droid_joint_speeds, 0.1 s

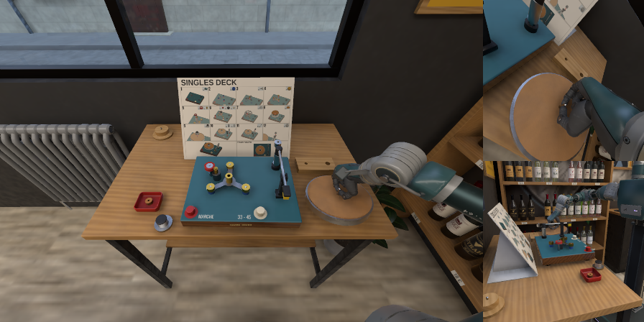R joints 113 104 -121 124 -117 63 -145, 383 -407 851, -14 -1 -99, 98 -16 -14, 0, tips 17 38 106, 19 54 108, 6 44 63, -10 42 56, -22 42 51. Torso joints 621. Base. Camera 130 -26 1344, 68 -18 -71, -26 -97 0

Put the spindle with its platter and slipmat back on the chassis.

[0.03, 0.34, -0.03, 0.17, -0.22, -0.27, -0.05, 1.00, 0.000, 0.000, 0.000, 0.000, 0.000, 0.000, 0.000, 0.000, 0.000, 0.000, 0.000, 0.000, 0.000, 0.000, 0.000, -0.001, 0.000, 0.000, 0.00]
